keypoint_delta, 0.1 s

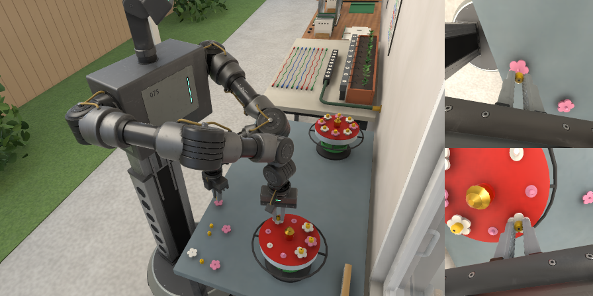R 104 838 666, 0 100 0, -98 0 21, 14. L -114 953 878, 0 100 0, 65 0 -76, 14. Base. Camera 1805, -6 62 78, 100 10 0

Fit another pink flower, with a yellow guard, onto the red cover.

R500498500487500503514500497 L500503501492500510510500489 B500500500
